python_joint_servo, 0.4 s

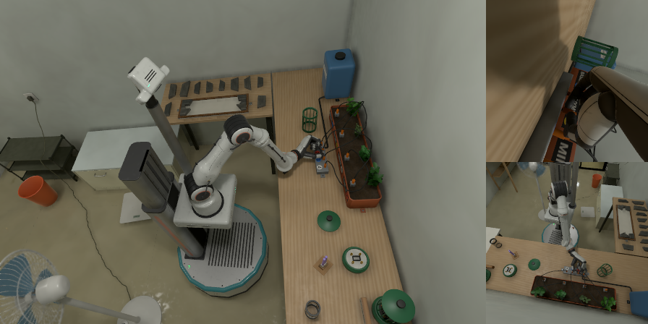R joints -29 37 120 -3 -60 -52, 664 367 40, 92 8 -38, -8 100 2, 0, tips 14 55 152, 25 82 158, 9 64 89, -15 61 80, -31 59 73. Torso joints 477. Base. Camera 503 -638 1402, -18 55 -81, 98 10 -14
arm.servo_j([-0.504, 0.654, 2.092, -0.047, -1.046, -0.904])
arm.gripper.move(0.000)
arm.move_thumb(0.014, 0.055, 0.152)
arm.move_index(0.025, 0.082, 0.158)
arm.move_middle(0.009, 0.064, 0.089)
arm.move_ring(-0.015, 0.061, 0.080)
arm.move_little(-0.031, 0.059, 0.073)
torso.move(0.477)
base.move(0.000, 0.000, 0.000)

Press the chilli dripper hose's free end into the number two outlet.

arm.servo_j([-0.496, 0.658, 2.088, -0.061, -1.047, -0.897])
arm.gripper.move(0.017)
arm.move_thumb(0.024, 0.037, 0.155)
arm.move_index(0.024, 0.090, 0.156)
arm.move_middle(0.009, 0.061, 0.103)
arm.move_ring(-0.015, 0.058, 0.088)
arm.move_little(-0.029, 0.055, 0.081)
